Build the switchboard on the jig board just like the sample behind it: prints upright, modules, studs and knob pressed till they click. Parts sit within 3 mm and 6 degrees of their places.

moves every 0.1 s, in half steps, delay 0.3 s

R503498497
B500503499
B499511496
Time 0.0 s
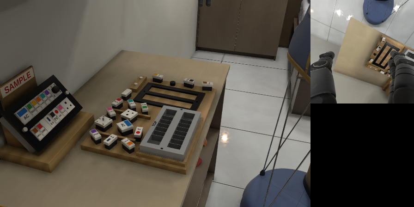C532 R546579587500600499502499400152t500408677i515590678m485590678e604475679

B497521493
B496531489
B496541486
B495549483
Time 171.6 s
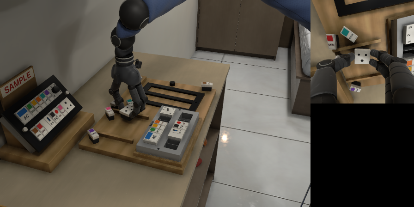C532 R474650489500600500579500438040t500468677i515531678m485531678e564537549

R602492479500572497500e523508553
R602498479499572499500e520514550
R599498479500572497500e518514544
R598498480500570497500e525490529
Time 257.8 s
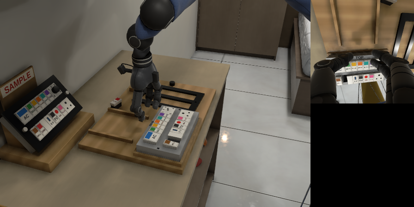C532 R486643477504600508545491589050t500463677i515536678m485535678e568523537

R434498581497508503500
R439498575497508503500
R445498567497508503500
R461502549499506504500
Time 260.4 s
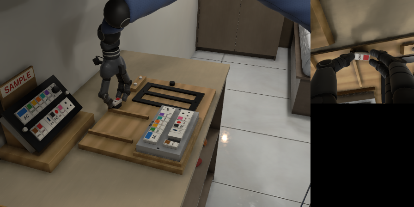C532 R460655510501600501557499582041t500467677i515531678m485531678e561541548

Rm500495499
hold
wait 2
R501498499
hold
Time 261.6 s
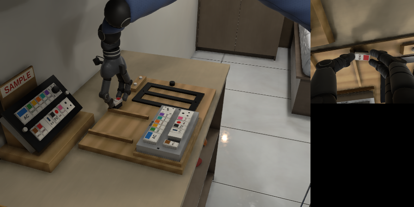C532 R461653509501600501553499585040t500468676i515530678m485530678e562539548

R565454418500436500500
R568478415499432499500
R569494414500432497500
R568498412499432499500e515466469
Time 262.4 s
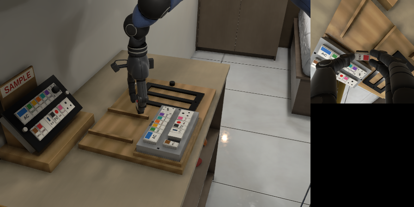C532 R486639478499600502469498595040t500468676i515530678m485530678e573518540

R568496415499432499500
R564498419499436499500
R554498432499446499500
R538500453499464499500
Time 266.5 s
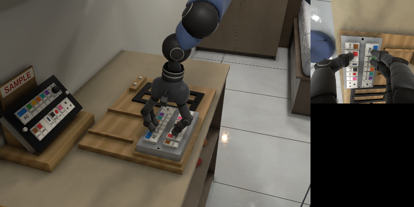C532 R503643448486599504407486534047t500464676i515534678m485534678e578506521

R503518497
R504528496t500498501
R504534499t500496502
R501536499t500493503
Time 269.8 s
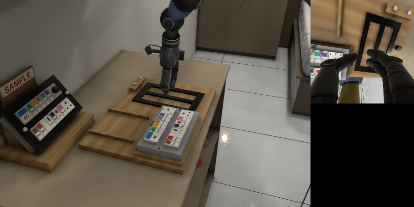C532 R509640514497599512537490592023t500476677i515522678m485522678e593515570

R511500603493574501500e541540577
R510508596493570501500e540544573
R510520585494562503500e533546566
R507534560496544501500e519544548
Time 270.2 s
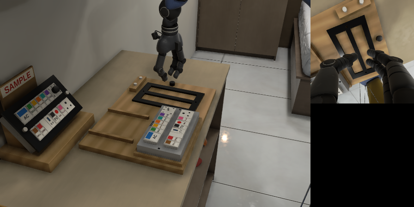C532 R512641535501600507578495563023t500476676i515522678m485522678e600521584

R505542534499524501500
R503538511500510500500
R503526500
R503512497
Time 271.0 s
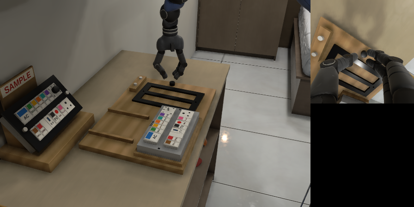C532 R514652555502600500599498517023t500476676i515522678m485522678e607534601

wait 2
R506502494
R510508493
R509518494
R504524496
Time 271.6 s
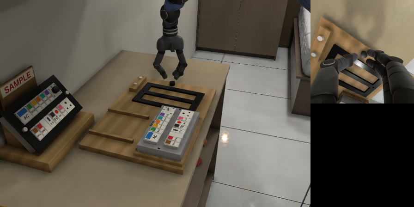C532 R514652555502600500598498517023t500476676i515522678m485522678e607534601

R503524497
R503518497
R503510497
hold
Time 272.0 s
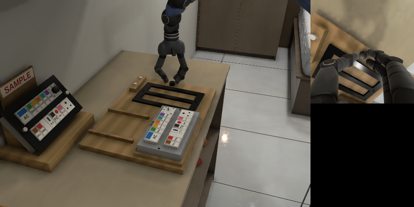C532 R515657555502600500598498517023t500476676i515522678m485522678e607537602

hold
Rt500504500i500496500m500495500
Ri500495500m500494500
Rt500505500i500495500m500494500
R501498499t500505500i500495500m500495500
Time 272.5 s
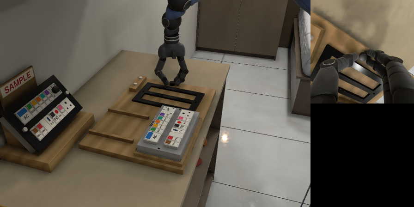C532 R515660554502600500598498517023t500476676i515522678m485522678e606538602

Rt500502499i500499499m500498499
Rt500504498i500498499m500496498
Rt500507497i500496498m500494497
hold
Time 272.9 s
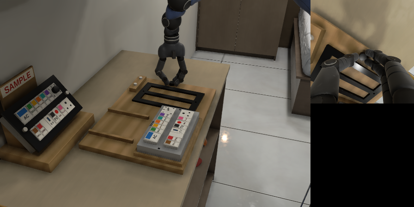C532 R515660554501600500598499517015t500479677i515517678m485517679e606538602

Rt500507498m500494498
hold
Rt500507498i500496499m500494498
hold
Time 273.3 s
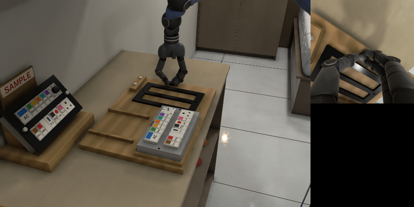C532 R515660555501600500598499517013t500480676i515516677m485516678e606538602

hold
R497482491
R490470484e490484484
R474472464e472484468
R459484443e450492457
R443492427e433500445
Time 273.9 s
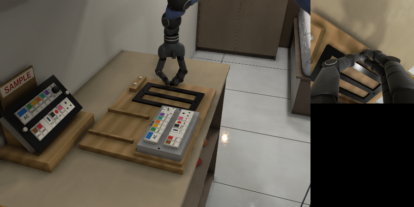C532 R514658554501600500598499517013t500481676i515516678m485517678e605536601

R435496418e428502437
R434498414e428504431
R435496413
R436496414
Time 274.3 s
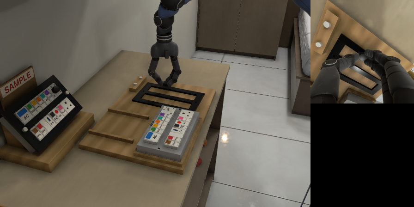C532 R504655541502600501598498517013t500481676i515516678m485517678e592534588

R438498415
R441496421
R447498431e450510434
R465500453
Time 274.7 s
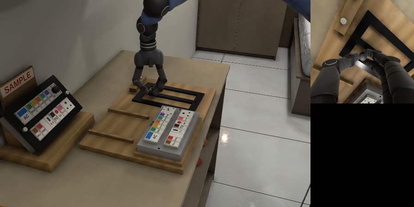C532 R489655522502600500598498517013t500481676i515516678m485517678e577535572

R483506474
R495514489
R499518496
R501514499
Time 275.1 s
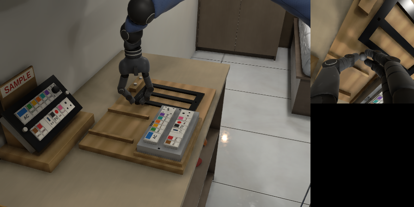C532 R479655510502600501598498517013t500481676i515516678m485517678e570536562

R501508499
hold
hold
hold
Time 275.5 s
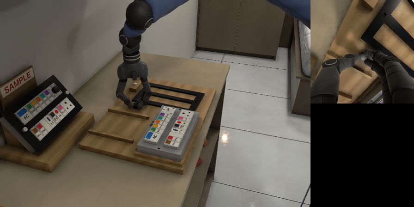C532 R478659509502600500598498517013t500481676i515516678m485517678e568539562

Rt500505498i500497499m500495498
Rt500502500i500499500m500498500
Rt500499500i500501500m500501500
Rt500498500i500502500m500502500
Rt500496500i500503500m500503500
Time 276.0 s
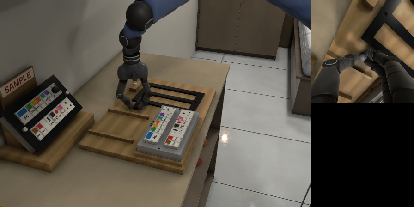C532 R478660509501600500598498517013t500481676i515516678m485517678e568539562

Rt500495500i500504500m500504500
Rt500493500i500507500m500507499
Rt500493500m500505499
Rt500494500m500503500
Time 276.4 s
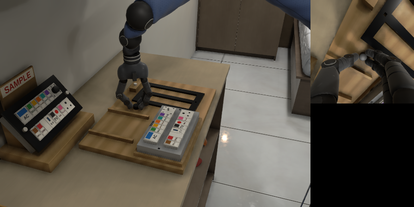C532 R478660509502600500598498517019t500478676i515519678m485520679e568539562

hold
R503496497
R503484497t500499501
R501470499t500502501
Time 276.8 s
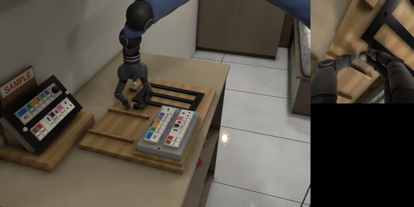C532 R478660509502600500598498517031t500471676i515524678m485525678e568539562

R501462499t500503500
R501464499t500503500
R501476499
Rt500501500
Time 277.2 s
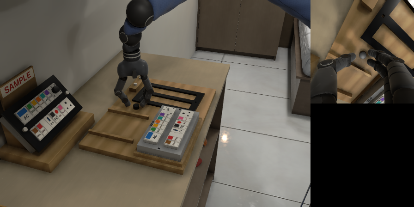C532 R478656509501600500598499517031t500471677i515525678m485525678e569538562

hold
hold
R507478502500496500500
R517460506500486500500
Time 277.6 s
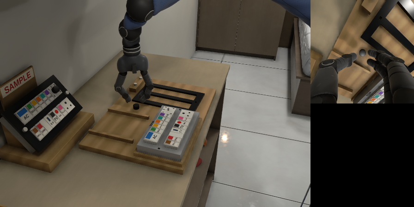C532 R478652509501600500598499517029t500473677i515525678m485525678e570535561

R539458518500466500500e535462516
R563466531500448500500
R581478544500432500500
R591492551500422500500e561492575
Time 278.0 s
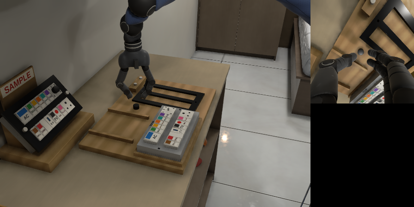C532 R481647510501600500597499526029t500473677i515525678m485525678e573533562

R591496548500420500500e561504577
R584498544500426497500e560496562
R563498531500446497500e545490538
R539500518501464499500e528494523
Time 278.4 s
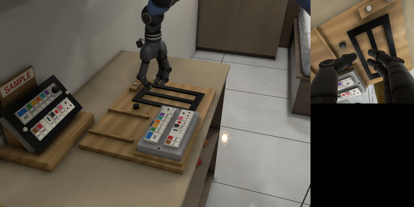C532 R499644520500600501570499571029t500473677i515525678m485525678e587525574

R521504507501482499500e508510517
R507508502e494524517
R501508499e490528515
Re491524514
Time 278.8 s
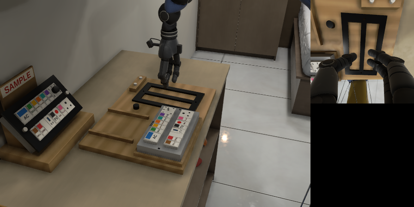C532 R511644527500600502539499592029t500473677i515525678m485525678e598523584

R501496499500500500500
R501496499
hold
hold
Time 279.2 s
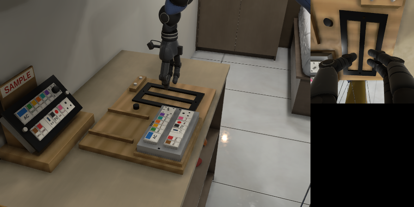C532 R511646527500600501539499592029t500473677i515525678m485525678e597528587

hold
Ri500501500m500501500
Rt500486503i500514503m500514503
Rt500453503i500545503m500545502
Rt500429492i500571493m500570493
Rt500427480i500570485m500570485
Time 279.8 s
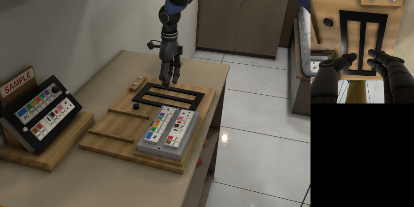C532 R511646527500600501538499592030t500473677i515525678m485525678e597528587

Rt500452478i500554478m500555478
Rt500474484i500530484
Rt500490493
Rt500492494
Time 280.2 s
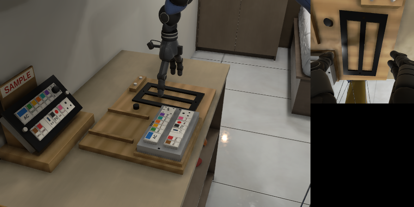C532 R511646527500600501539499592152t500392665i515604669m485604669e597528587

hold
hold
R496502499t500512510i500492504m500492505
R490508501i500487508m500487509
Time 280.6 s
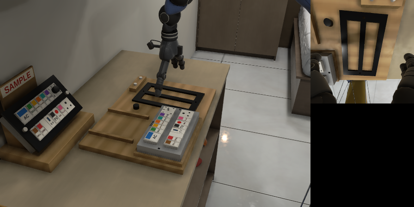C532 R511646527500600501539499592152t500382658i515618661m485617661e597528587

R493518501t500512510i500488508
R497526500t500512509i500490508m500490507
R501530499t500511508i500488509m500487509
R503530497t500501500i500498501m500497501
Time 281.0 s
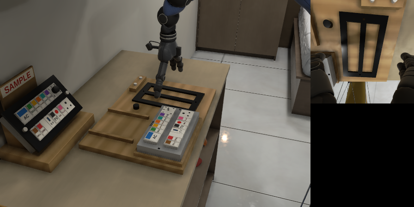C532 R510648528500600501539499592152t500392666i515608667m485607668e595529587

R501530496t500505502i500493503m500492504
R501530499t500501501i500497502m500498501
R501528499t500506503i500492504m500494503
R501524499t500510505i500489505m500491504
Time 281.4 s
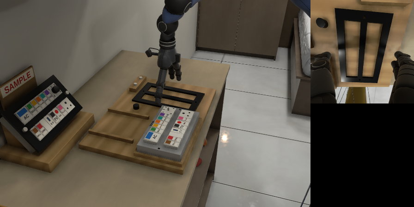C532 R509656528500600501538499592152t500400671i515600672m485598673e593533588

R501514499t500502501i500497501m500499501
R503506497t500502502i500497502m500499501
Rt500499500i500503499m500503499
Ri500503499
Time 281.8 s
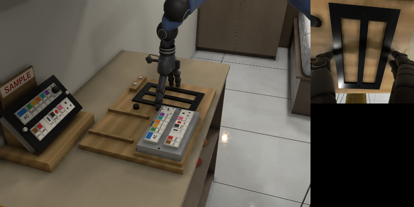C532 R509661528500600501538499592152t500406675i515591677m485591677e591536589

Rt500507501i500493501m500494501
Ri500490502m500490502
Rt500509502i500491502
Rt500509502i500493501m500492501
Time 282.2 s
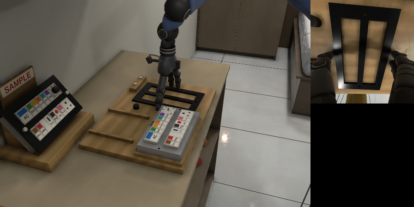C532 R509661528500600501539500592152t500405675i515593676m485593676e592537590

Rt500509502
Rt500506503i500496502m500496502
Rt500512505i500492503m500492503
Rt500518506i500487504m500487504
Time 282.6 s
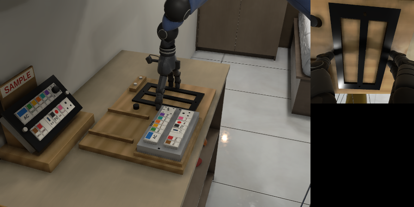C532 R509661528500600501539499592152t500408674i515586677m485586677e591537589

Rt500520506i500486504m500486504
Ri500486504m500486504
hold
Rm500486503
hold
R501504499
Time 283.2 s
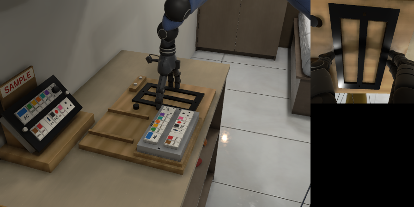C532 R509661528500600501539499592151t500411676i515584678m485584678e591536589

R501498499
R501482499
R503462497e507478490
R501444496
R501434496
R503440497
R500448494500504500500
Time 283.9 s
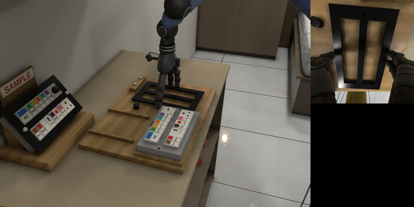C532 R509657528500600501539499592150t500411676i515584679m485583678e593534588

R500464480501512499500
R502480462501526499500
R502492442500538500500e475502477
R503496428500548500500e468504470
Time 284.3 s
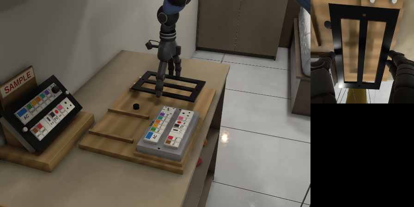C532 R509645527500600501540499592150t500411676i515584679m485583678e596528587

R503496419500554500500
R503496417500556500500
R503496419500556500500
R503498419500556500500
